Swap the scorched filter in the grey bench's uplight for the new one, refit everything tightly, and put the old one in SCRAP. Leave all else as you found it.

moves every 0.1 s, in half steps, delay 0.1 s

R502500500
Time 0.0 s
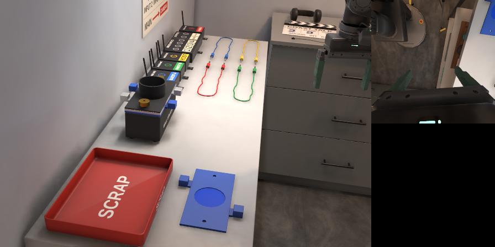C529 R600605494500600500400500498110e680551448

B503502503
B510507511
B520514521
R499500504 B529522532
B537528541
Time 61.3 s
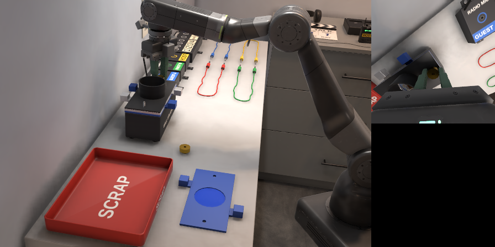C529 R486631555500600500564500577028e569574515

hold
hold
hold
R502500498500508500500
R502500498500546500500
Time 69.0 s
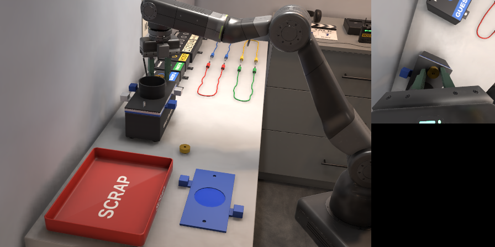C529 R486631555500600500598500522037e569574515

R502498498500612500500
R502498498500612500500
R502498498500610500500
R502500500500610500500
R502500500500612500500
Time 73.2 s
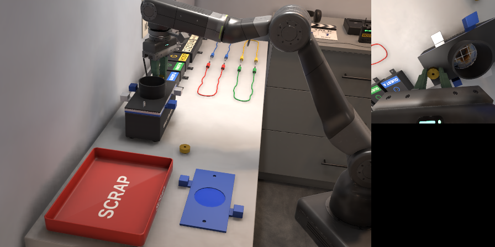C529 R486631555500600500455500411029e570574515

R503494497500388500500
R505494497498388500500
R505494497498388500500
R505494497500390500500
R505494497500390500500
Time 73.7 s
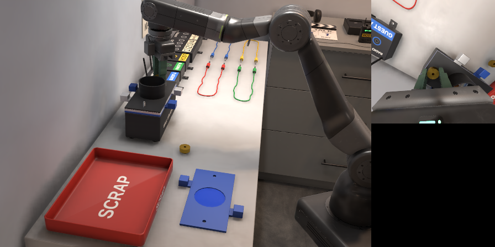C529 R486631555500600500555500417029e570574515

R505494497500388500500
R505494497500388500500
R504492499500388500500
R504492499500388500500
R504490499500390500500
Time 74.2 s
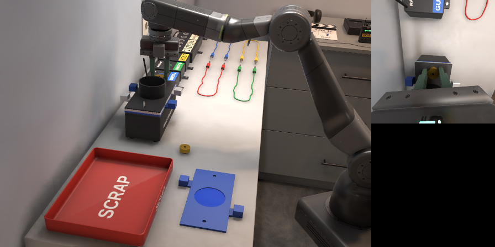C529 R486631555500600500600500506029e570574515

R504490499500390500500
R504488499500396500500
R504492499500434500500
hold
R502500498
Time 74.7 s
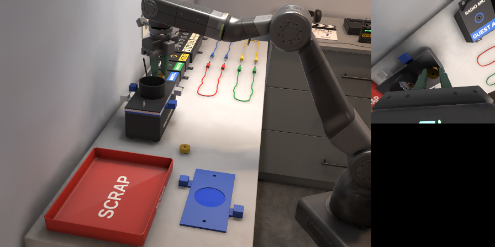C529 R486629555499600500564500576029e570574515

hold
R502498498
R502492498
R504486499500500500500
R504482499
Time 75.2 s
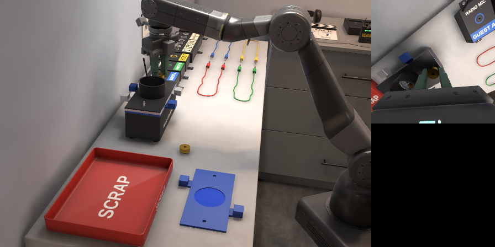C529 R486629555500600500565500576029e570574515

R504478501
R509470506500506500500
R517468516500516500500
R535480536500546500500
R553500556500576500500
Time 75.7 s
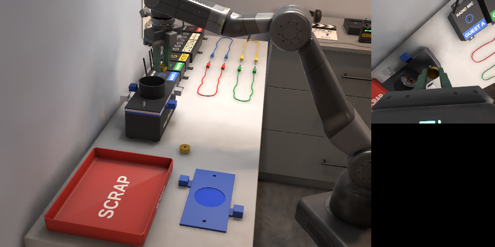C529 R488622558500600500572500570029e570574516

R563524567500590500500
R561544566500594500500
R550568554500596498500
R537584539502596498500
R524592523502594500500
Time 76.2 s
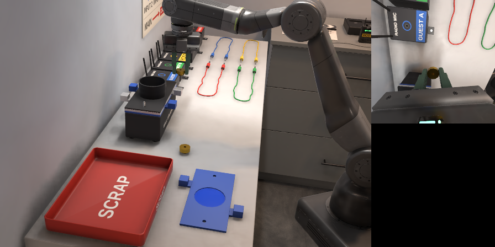C529 R503634574500600499600500491029e579569522

R515588514502588500500
R509572506500560500500
R504552501500530500500
R502532498500512500500
R502520498
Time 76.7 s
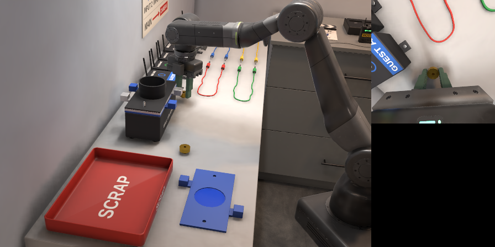C529 R505654577500600500579500439029e578571524

R502508498
hold
R502498498
hold
R502498498500500502515
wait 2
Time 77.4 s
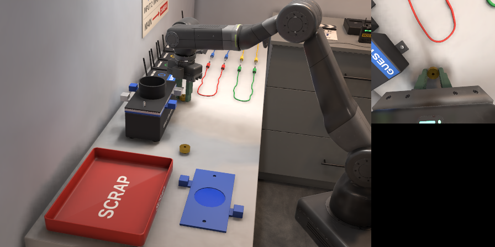C529 R505657577500600500579500439029e577571525

hold
hold
hold
R502496500
R502486500
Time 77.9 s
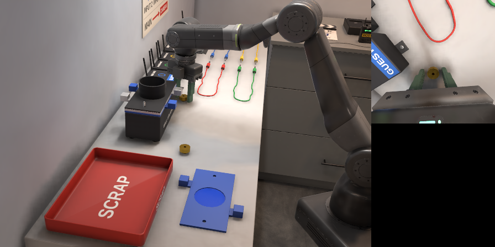C529 R505656577500600500579500439044e577571525

R502474498500502500500
R501452494500508500500
R501434488500518500500
R499420475502538500500
R497414458500556500500
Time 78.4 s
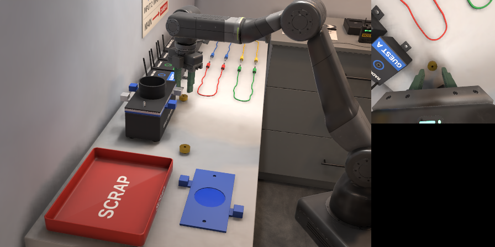C529 R505645576500600500572500430044e579570523

R495418440500566500500
R493428427500568500500
R492442414500568500500
R491452410500568500500
R490464412498566500500
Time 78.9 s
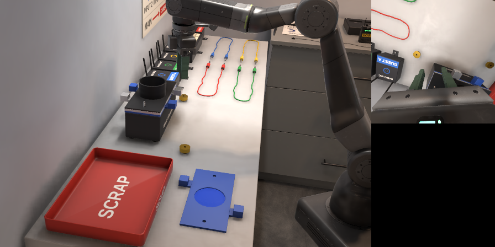C529 R503626557500600501518501402044e584565514

R492472423498560500500
R496482444500540500500
R497490465500518500500
R499496484
hold
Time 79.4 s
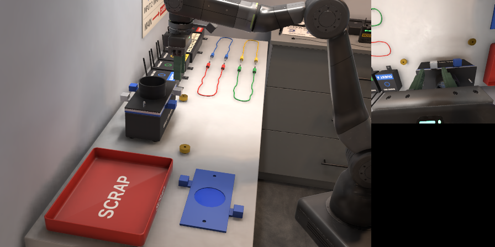C529 R501621541500600500481501402044e587562507

hold
R502512500
R502528500
R502546500
R504556501
R504548501
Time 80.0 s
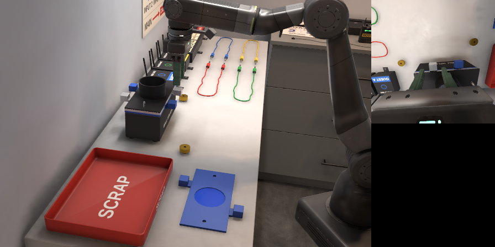C529 R500626541501600500481500402044e586562507

R502530500
R502512498
R502502498
hold
hold
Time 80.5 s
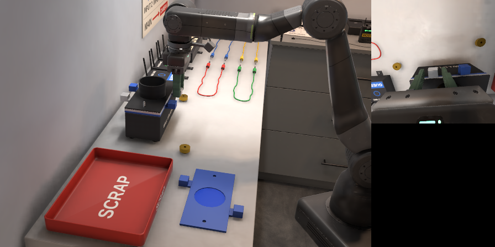C529 R501634541501600500481500402044e586563507

R502498500500502502460
R502498500500502502460
R502498500500500500460
hold
R502500498500500500466
hold
